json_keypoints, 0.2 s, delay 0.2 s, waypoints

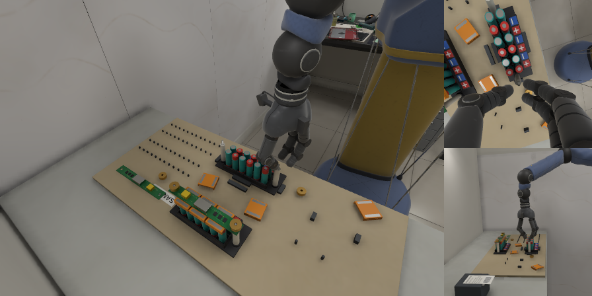R 747 -381 127, -5 1 -100, -86 50 5, 16, tips 0 -20 176, 15 19 178, -15 19 178. Base. Camera 1147 -312 529, -64 -37 -67, -46 88 -5
{"arm": {"points": [753.3, -382.3, 247.2, 762.5, -389.8, 126.4, 731.1, -371.4, 128.3], "thumb": [0.0, -20.1, 176.3], "index": [15.2, 19.1, 178.3], "middle": [-15.2, 18.6, 178.0]}, "base": [0.0, 0.0, 0.000]}

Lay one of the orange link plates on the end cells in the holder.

{"arm": {"points": [753.3, -382.2, 250.5, 762.4, -389.5, 129.7, 731.5, -371.5, 131.6], "thumb": [0.0, -20.3, 176.3], "index": [15.2, 19.4, 178.2], "middle": [-15.2, 18.0, 177.8]}, "base": [0.0, 0.2, 0.000]}
